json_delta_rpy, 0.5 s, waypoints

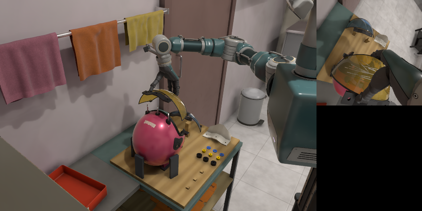R 490 -370 1115, 22 43 -88, -55 -69 -48, 96, tips 16 -21 118, 21 113 120, 4 112 123, -13 118 115, -28 103 103. Base. Camera 308 642 1639, 17 -85 -50, -98 -19 0

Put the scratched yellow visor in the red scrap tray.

{"arm": {"position": {"x": 14.2, "y": 11.1, "z": 52.3}, "rotation": {"roll": 0.1, "pitch": 0.2, "yaw": 0.1}, "thumb": {"thumb_x": -4.0, "thumb_y": 9.9, "thumb_z": 2.0}, "index": {"index_x": 0.0, "index_y": -11.0, "index_z": 4.0}, "middle": {"middle_x": 0.5, "middle_y": -6.5, "middle_z": 1.2}, "ring": {"ring_x": 1.3, "ring_y": -5.6, "ring_z": 2.1}, "little": {"little_x": 0.0, "little_y": 0.1, "little_z": 0.3}}}
